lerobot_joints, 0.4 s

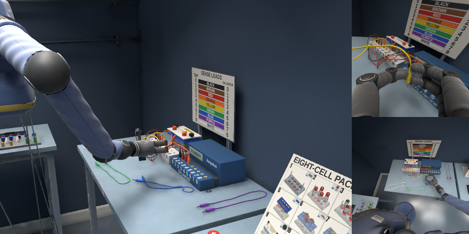R joints 57 79 -116 114 37 2 138, 653 -398 145, 82 52 -26, 57 -78 24, 3, tips 0 -15 159, 15 10 160, -15 11 160. Torso joints 930. Base. Camera 88 -1854 690, 39 88 -25, 91 -41 -2
{"j1.pos": 57.5, "j2.pos": 79.4, "j3.pos": -116.1, "j4.pos": 114.4, "j5.pos": 36.9, "j6.pos": 1.5, "j7.pos": 137.6, "grip.pos": 2, "thumb_x.pos": 0.0, "thumb_y.pos": -15.4, "thumb_z.pos": 158.6, "index_x.pos": 15.2, "index_y.pos": 9.7, "index_z.pos": 160.3, "middle_x.pos": -15.2, "middle_y.pos": 10.6, "middle_z.pos": 160.4, "t1.pos": 930.0, "forward.pos": 0.0, "left.pos": 0.0, "turn_left.pos": 0.0}

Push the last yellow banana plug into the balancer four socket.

{"j1.pos": 52.9, "j2.pos": 70.9, "j3.pos": -114.0, "j4.pos": 95.4, "j5.pos": 51.7, "j6.pos": 11.9, "j7.pos": 162.3, "grip.pos": 0, "thumb_x.pos": 0.0, "thumb_y.pos": -12.1, "thumb_z.pos": 157.0, "index_x.pos": 15.2, "index_y.pos": 7.5, "index_z.pos": 159.0, "middle_x.pos": -15.2, "middle_y.pos": 7.5, "middle_z.pos": 158.8, "t1.pos": 931.0, "forward.pos": -0.1, "left.pos": 0.0, "turn_left.pos": 0.0}
